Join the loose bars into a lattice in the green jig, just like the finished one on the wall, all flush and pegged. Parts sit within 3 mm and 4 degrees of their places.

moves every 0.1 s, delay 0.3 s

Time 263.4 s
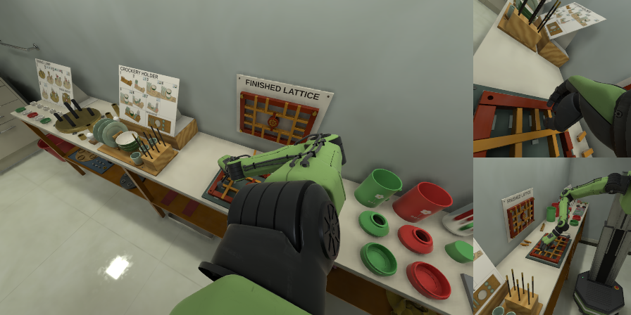C548 R487668381510597523451485586023t515528625i524566625m507566625r490540566e558588334 E435548

R512499530503527509500
R512500527503528508500
R512502524502528508500
R512503520502527509500
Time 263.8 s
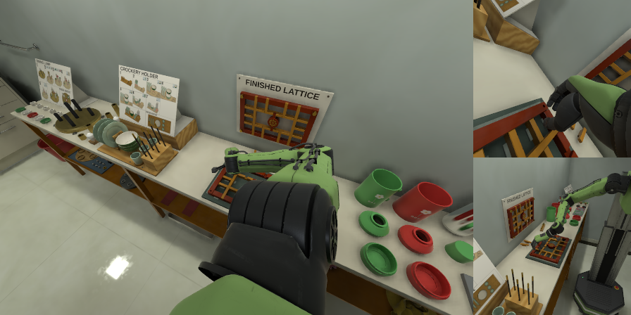C548 R492668396506597523491477597023t515528625i524566625m507566625r490540566e553596332 E435548

R513504516502527509500
R513504513502528508500
R512505511502528507500
R511505510502528507500
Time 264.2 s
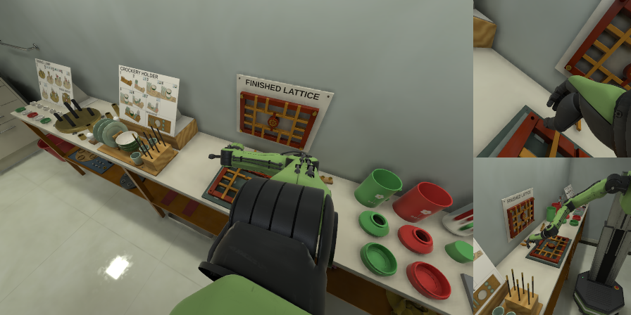C548 R496670406503597524533476591023t515528625i524566625m507566625r490540566e545604331 E435548

R512505510502528507500
R513503510503528507500
R514502511503527506500
R516500512504527506500
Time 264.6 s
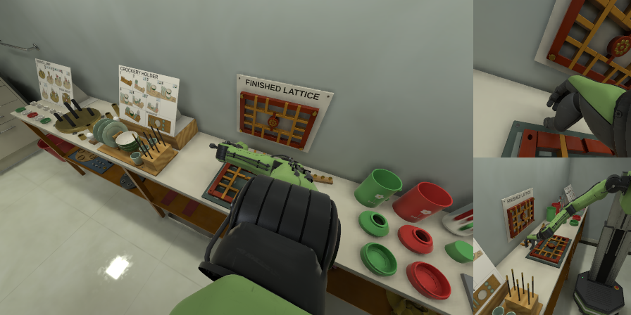C548 R501672411502597526569480570023t515528625i524566625m507566625r490540566e534609332 E435548

R519498514505528506500
R522496514505528506500
R525495513505527506500
R527495509505527506500
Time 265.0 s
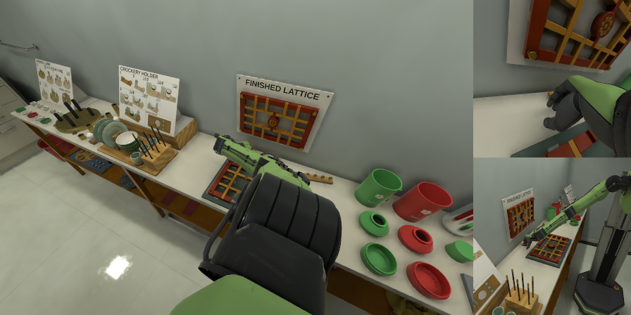C548 R507674416503596529592486536023t515528625i524566625m507566625r490540566e522609335 E435548

R526495504504525506500
R519497500503518505500
R511498498502510503500
R506499498501505501500
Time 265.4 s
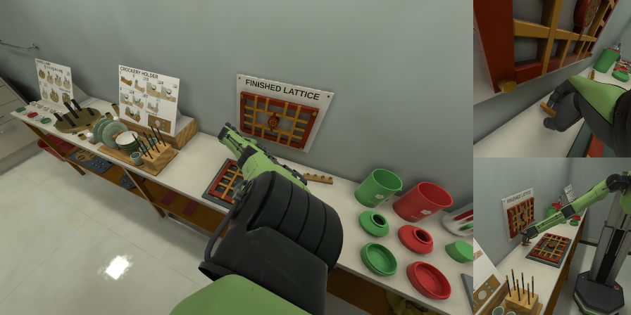C548 R517672422507594534600495496023t515528625i524566625m507566625r490540566e511602341 E435548

R503499499500503500500
hold
R500500500
R500499500
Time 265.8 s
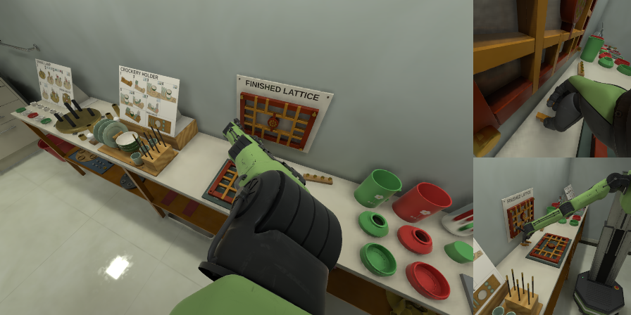C548 R523672422508593535597500477023t515528625i524566625m507566625r490540566e506597344 E435548

hold
hold
R500502499
R500509500e500508500
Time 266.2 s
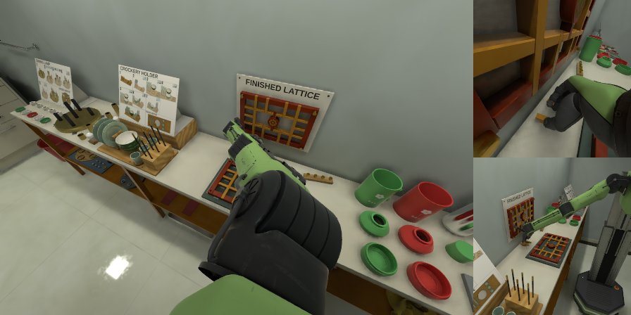C548 R523671422509593535597500476023t515528625i524566625m507566625r490540566e506596345 E435548

R500517500e500517500
R500522500e500522500
R500519501e500520500
R500513500e500514500
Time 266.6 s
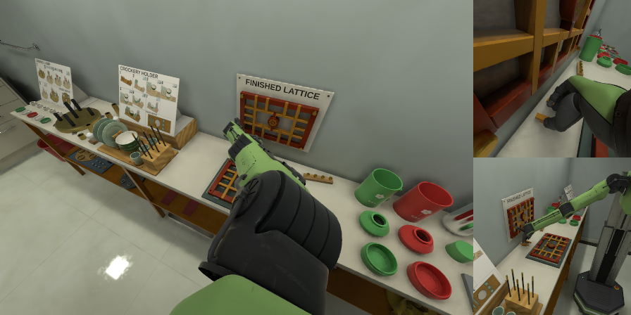C548 R523671422509593535597500476023t515528625i524566625m507566625r490540566e506596345 E435548

hold
hold
hold
hold
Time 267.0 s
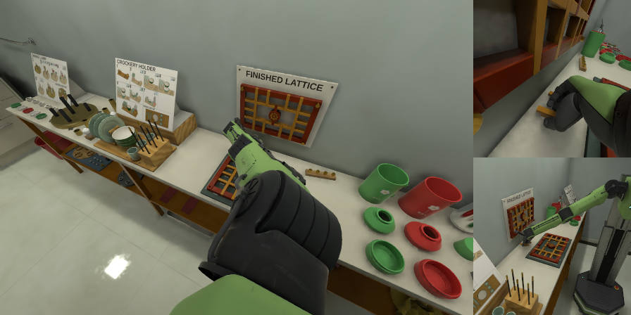C548 R523671422509593535597500476023t515528625i524566625m507566625r490540566e506596345 E435548

hold
Rt500506500i500495500m500495500
hold
Rt500506500i500495500m500494500
Rt500506500i500495500m500494500
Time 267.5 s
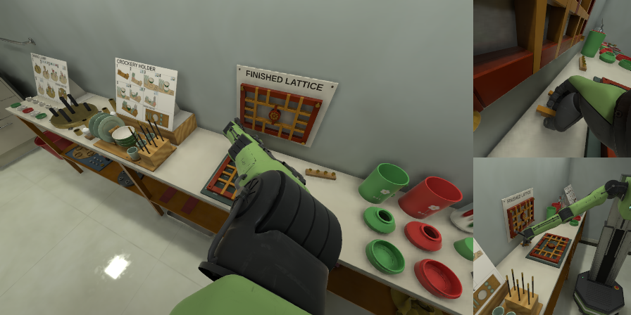C548 R523671422509593535597500476023t515528625i524566625m507566625r490540566e506596345 E435548

Rt500506500i500495500m500494500
Rt500501500i500494500m500499500
Rt500508497i499497499m499497498r500500499
Rt501516494i499495497m499493496r500500497
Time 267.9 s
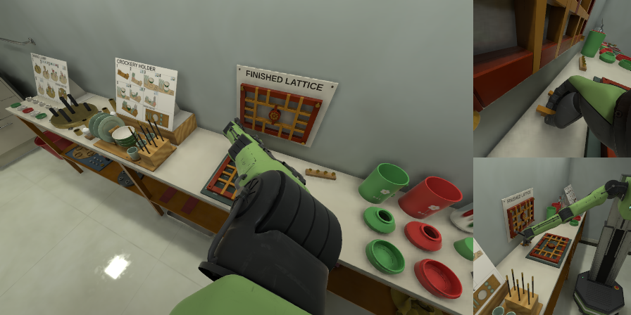C548 R523671422509593535597500476010t515534625i524560626m507559626r490540566e506596345 E435548

Rt502523491i498492496m499490495
Rr500500497
Ri498490496m499489495r500500497
Rr500500497
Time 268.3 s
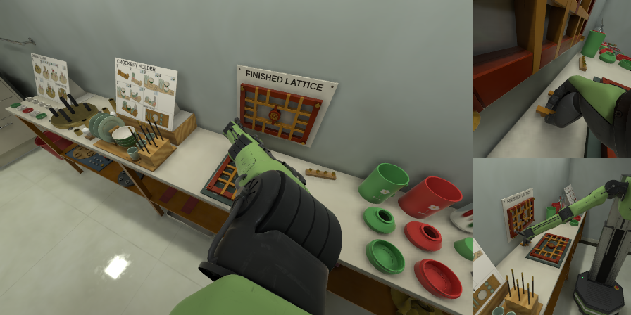C548 R523671422509593535597500476008t515535625i524558626m506558626r490540565e506596345 E435548

Rr500500497
hold
Rr500501497
Rr500498502
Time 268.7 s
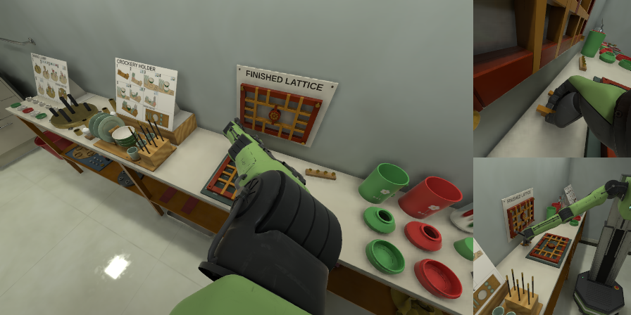C548 R523671422509593535597500476006t515536624i523558625m506558625r490540561e506596345 E435548

Rr500498502
hold
Rr500498502
hold
hold
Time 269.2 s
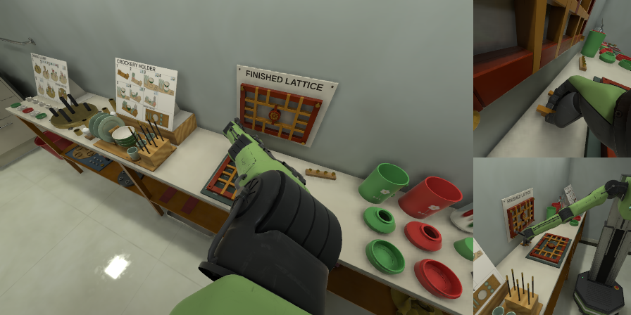C548 R523671422509593535597500476006t515536624i523558625m506558625r490539560e506596345 E435548

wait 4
R500498500
R500493500e500493500
R500484500e500484500
R500477499e500478500
R500476499e500477500
R500479499e499478500
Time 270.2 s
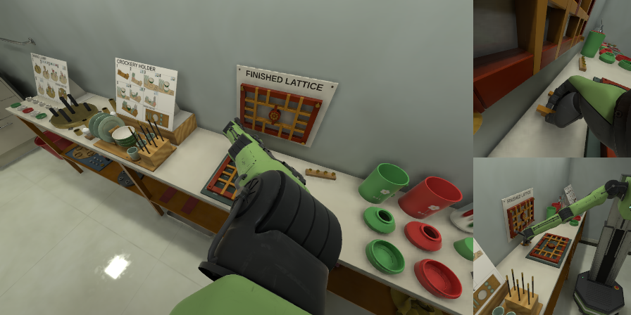C548 R523671422509593535597500476006t515536624i523558625m506558625r490537562e506596345 E435548

R499486499e499485500
hold
hold
hold
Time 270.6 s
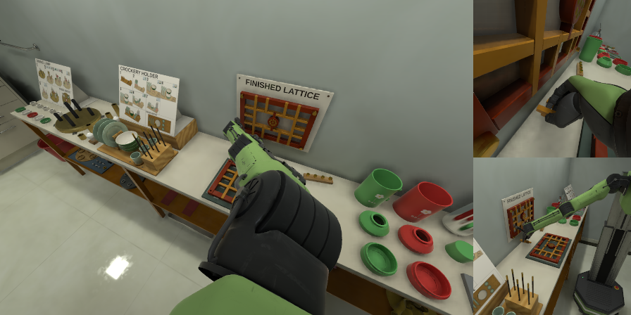C548 R523671422509593535597500476006t515536624i523558625m506558625r490537562e506596345 E435548

hold
hold
R490504502499495502500
R477510504497489505500
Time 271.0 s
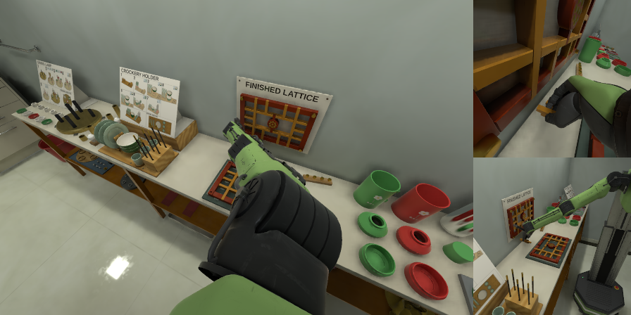C548 R523671421509593535597500476006t515536624i523558625m506558625r490537562e505596344 E435548

R462515505496482507500
R453516508496477508500
R451514510498473507500
R456508512501472505500
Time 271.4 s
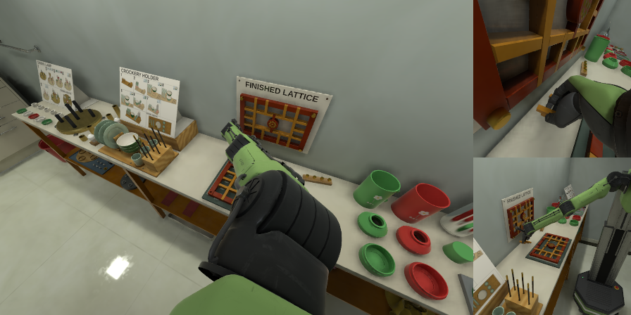C548 R516674423501595533599504486006t515536624i523558625m506558625r490537562e503596344 E435548

R462505512504472502500
R469502513506472500500
R476502512508473498500
R483500510510474497500
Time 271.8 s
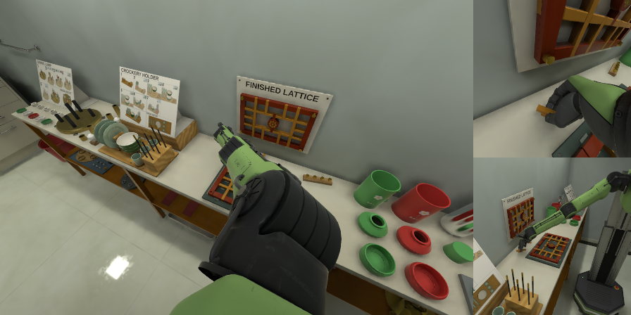C548 R496679426481594527596512524006t515536624i523558625m506558625r490537562e498598343 E435548

R489499505511474497500
R494497501511474497500
R500498496510474497500
R504498493510473497500
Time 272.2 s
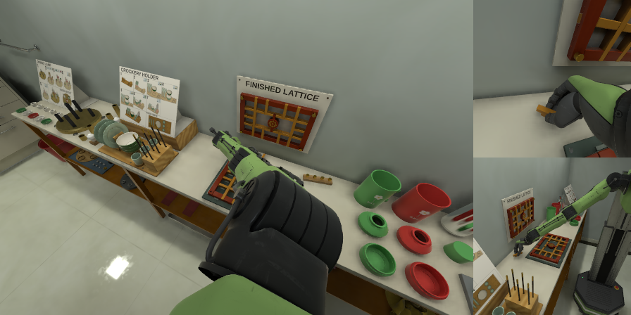C548 R487679431473592529580504561006t515536624i523558625m506558625r490537562e506605339 E435548

R507498490509473497500
R510497487508473497500
R512497483506473497500
R514496481505473498500
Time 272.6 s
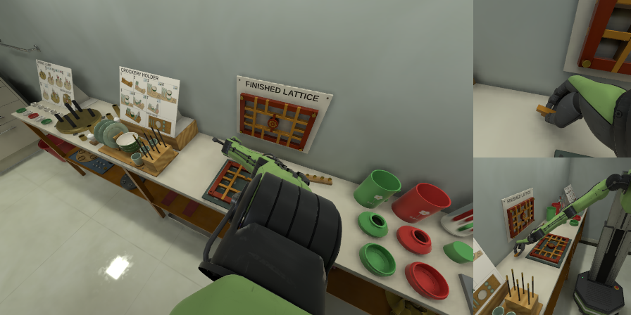C548 R487678429466589531550489586006t515536624i523558625m506558625r490537562e523609334 E435548

R517495479503472498500
R518494478502472497500
R520492477500472497500
R520490476499472497500
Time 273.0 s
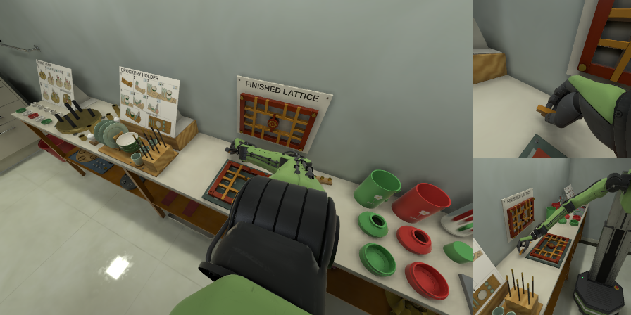C548 R492676422459588524513479597006t515536624i523558625m506558625r490537562e541605333 E435548

R520488475498472496500
R519487475498472495500
R518486475497472495500
R516486475496472495500
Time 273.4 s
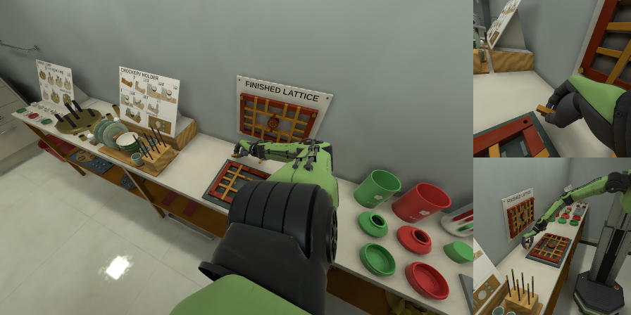C548 R500673412457590507472480594006t515536624i523558625m506558625r490537562e553593334 E435548

R514485475496472495500
R512485474497472495500
R510484472497472495500
R508485472497474496500
